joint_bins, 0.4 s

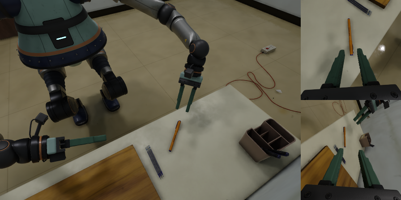R joints 59 30 -71 66 -47 48 -143, 548 -9 168, 12 92 -37, 52 26 81, 36. L joints 42 53 -42 78 -96 66 -42, 542 321 105, 32 -41 -85, -77 -63 1, 30. Torso joints 13. Camera 824 25 627, -56 30 -77, 48 87 -2

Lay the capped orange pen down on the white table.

done
